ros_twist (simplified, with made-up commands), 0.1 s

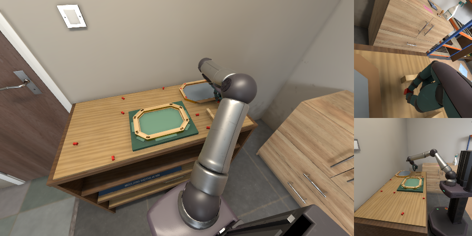R 444 -431 76, 0 0 -100, -78 -63 0, 0, tips 15 38 123, 17 56 125, 6 44 69, -10 40 61, -21 40 55. Base. Camera 12 112 603, 59 -34 -73, -49 -87 0

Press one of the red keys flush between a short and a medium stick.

twist: {linear: {x: -0.025, y: 0.244, z: 0.034}, angular: {x: -0.01, y: -0.01, z: 0.29}}
gripper: {position: 0.000}
thumb: {thumb_x: 0.000, thumb_y: 0.000, thumb_z: 0.000}
index: {index_x: 0.000, index_y: 0.000, index_z: 0.000}
middle: {middle_x: 0.000, middle_y: 0.001, middle_z: -0.015}
ring: {ring_x: 0.000, ring_y: 0.005, ring_z: -0.013}
little: {little_x: 0.000, little_y: 0.000, little_z: 0.000}
cmd_vel: {linear: {x: 0.000, y: 0.000}, angular: {z: 0.00}}
